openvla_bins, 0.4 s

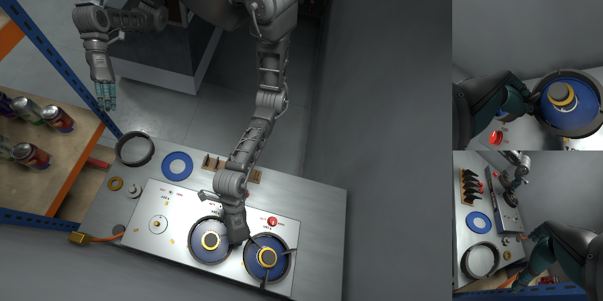R -397 -183 749, -32 64 70, 45 75 -48, 96, tips 15 -12 123, 21 106 124, 4 106 125, -13 107 122. L 20 270 727, -3 45 89, -29 -86 42, 0, tips 15 -40 124, 24 -53 125, 6 -54 125, -10 -43 56. Base. Camera 917, 4 -41 -91

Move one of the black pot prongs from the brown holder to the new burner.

128 128 128 128 128 128 255 128 128 128 128 128 128 128 128 128 128 128 128 128 129 131 128 128 128 0 128 128 128 128 128 128 128 128 128 128 128 128 128 128 128
